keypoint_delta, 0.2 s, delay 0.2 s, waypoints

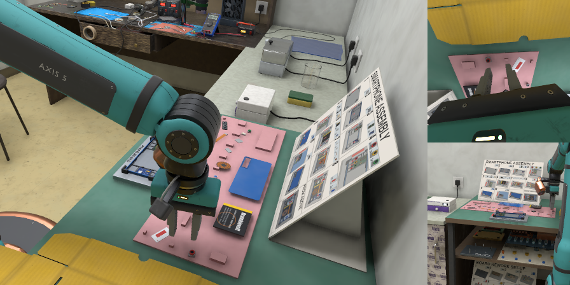R -14 475 413, 0 100 1, -99 0 16, 30. Camera 523, 5 55 83, 100 -9 0

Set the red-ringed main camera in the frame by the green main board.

R517500470500501500500501498
